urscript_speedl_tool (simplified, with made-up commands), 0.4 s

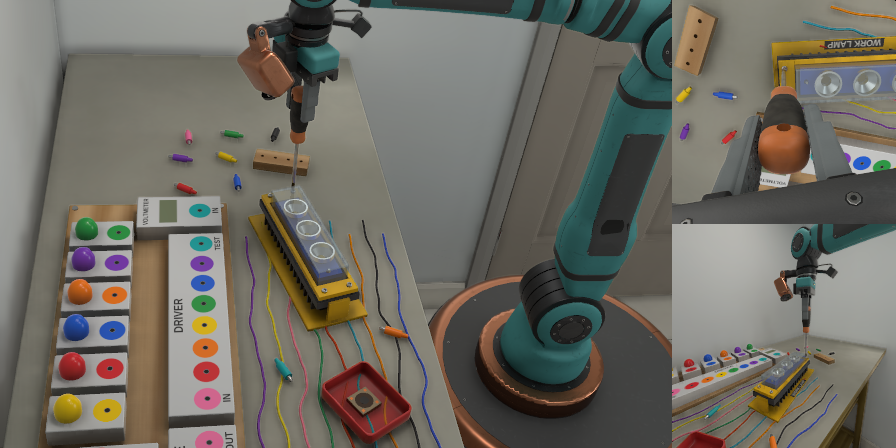R 20 742 1126, 0 100 0, 56 0 -83, 32. Camera 971, 7 65 75, 99 -10 0

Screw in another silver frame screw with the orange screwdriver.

speedl(in_tool([0.001, -0.001, 0.001, 0.00, 0.00, -2.08]), a=5)
rq_move(202)
